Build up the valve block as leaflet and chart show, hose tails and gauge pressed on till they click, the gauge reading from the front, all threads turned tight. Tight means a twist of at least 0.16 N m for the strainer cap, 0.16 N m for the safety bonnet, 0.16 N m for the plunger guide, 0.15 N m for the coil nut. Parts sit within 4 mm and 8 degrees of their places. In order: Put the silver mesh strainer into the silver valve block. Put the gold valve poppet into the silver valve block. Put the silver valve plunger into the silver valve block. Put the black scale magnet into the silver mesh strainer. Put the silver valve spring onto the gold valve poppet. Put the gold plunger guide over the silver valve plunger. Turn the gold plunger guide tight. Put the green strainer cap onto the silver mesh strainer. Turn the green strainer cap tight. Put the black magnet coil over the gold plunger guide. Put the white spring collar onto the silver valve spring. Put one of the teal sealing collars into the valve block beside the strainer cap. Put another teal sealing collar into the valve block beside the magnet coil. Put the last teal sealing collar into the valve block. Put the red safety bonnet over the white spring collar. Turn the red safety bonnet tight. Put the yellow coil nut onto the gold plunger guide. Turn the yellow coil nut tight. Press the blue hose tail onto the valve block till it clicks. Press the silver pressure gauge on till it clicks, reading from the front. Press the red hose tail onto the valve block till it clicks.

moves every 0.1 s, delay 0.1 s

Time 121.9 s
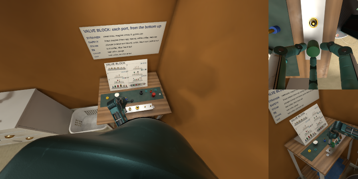C557 R475690323501600499463499407039t500473652i524514652m476514652e500647251 E520557

R500500501501461501500i496498500m503498500
R500500501501486501500t500503499i496498498m504498498
R500500500500516500500t500511496i488493494m512493494
R501500500500541500500t500517493i480488489m520488489
R500500501501555500500t500517493i477487487m523487487
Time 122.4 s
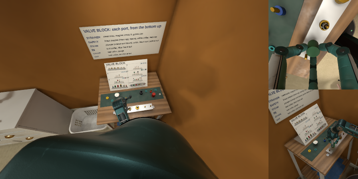C557 R475691323500600499501499400030t500476651i520512651m480511652e503648247 E520557

R500500501501561500500t500514494i480489489m520488489
R500499501500562499500t500506498i491495496m509495496
R500499501500561499500t500499500i501500500m499500500
R500499501500543499500t500498500i501501500m499501500
Rt500498500i501501500m498501500
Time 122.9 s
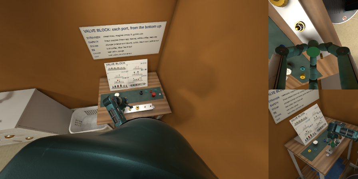C557 R475691323500600501414500449032t500476651i521512652m480512652e495646258 E520557

R500500500499487500500t500497500i501501500m498501500
R500500499499459500500t500498500
R501501498499443500500t500499500
R501500499500439500500t500499501
R500500500500439501500t500502501i497498500m503498500
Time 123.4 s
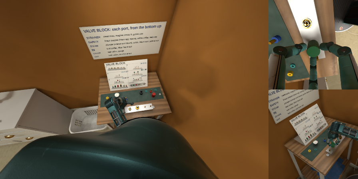C557 R475691323501600499450499414036t500473651i523513652m478513652e498647254 E520557

R500500500500441501500t500503501m503498501
R500500501501456501500t500504501
Rt500501500i499500500m501500500
R500500500501510501500t500507497i490494496m510494495
R500500499500537500500t500514493i481489490m519489489
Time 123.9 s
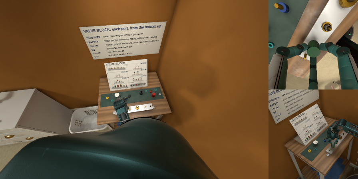C557 R475691323501600500518500402033t500476653i522513652m479512653e503648247 E520557

R500500500500553500500t500518491i477486486m524486485
R500500500500560500500i478487487m523487486
R500499500500562500500t500508497i489493495m512493495
R499499500500562500500t500499500i500500501m500500501
R500499501500548499500t500499500i501501500m499501500
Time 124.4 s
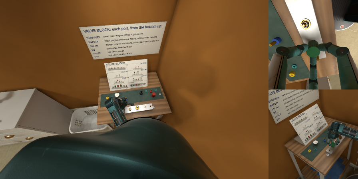C557 R475691323500600500428499430029t500477652i520512652m480511652e498647254 E520557

R500499501500524499500t500498500i502501500m498501500
R500500500500492500500t500498500m498501499
R499500499499463500500t500497500i502501500m498501500
R500500499499445500500i502501500m497502500
R501500500500440501500t500498500m497502500
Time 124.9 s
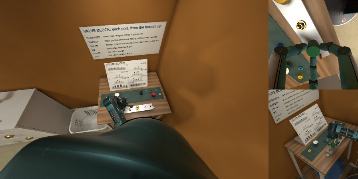C557 R475691323500600499429500429036t500473652i523513652m478513652e496646257 E520557

R501500500500439501500t500504500i496498500m504498500
R500500500501440501500t500504500i496498500m504498500
R500500501501452501500i496498500
R500500501501475501500i498499499m502499499
R500500500501504501500t500508497i488493495m511494495
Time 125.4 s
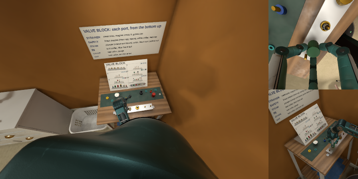C557 R475691323501600499517499401033t500475652i522513653m479512652e503648247 E520557

R500500499500532500500t500515493i480488489m520488489
R500500500500551500500t500517492i477486487m523487487
R499499500500560500500
R500499500501561500500
R499499500500561499500
